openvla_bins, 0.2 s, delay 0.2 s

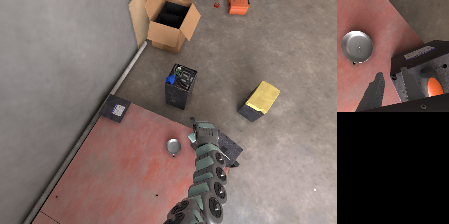R 172 174 1080, 0 36 93, 80 -56 22, 33. Base. Head -26 69. Camera 1288, 0 -36 -93

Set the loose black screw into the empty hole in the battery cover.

128 128 130 128 128 128 77 128 128 128 128 128
